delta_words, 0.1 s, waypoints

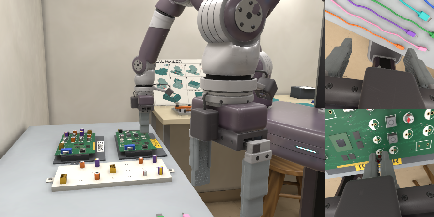R -63 276 1043, 0 100 0, -21 0 98, 9. L 82 187 385, 0 100 0, -48 0 88, 94. Base. Camera 319, 0 19 98, 100 0 0

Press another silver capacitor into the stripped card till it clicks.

R left 1 down 12 cw 1 close 9 L right 0 tipaway 0 B500500500
